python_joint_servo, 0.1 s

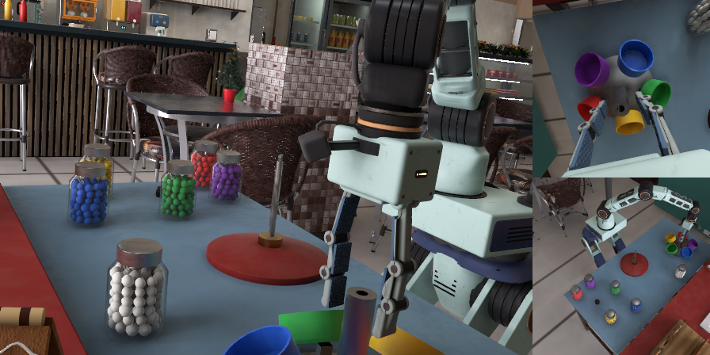R joints -27 47 14 66 -11 68 33, 541 354 125, 1 0 -100, 14 -99 0, 62. Torso joints 286. Base. Camera 941 788 383, -51 -83 -23, -86 50 11
arm.servo_j([-0.476, 0.818, 0.243, 1.152, -0.195, 1.190, 0.576])
arm.gripper.move(0.062)
torso.move(0.286)
base.move(0.000, 0.000, 0.000)

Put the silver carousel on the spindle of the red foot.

arm.servo_j([-0.477, 0.828, 0.240, 1.167, -0.197, 1.163, 0.578])
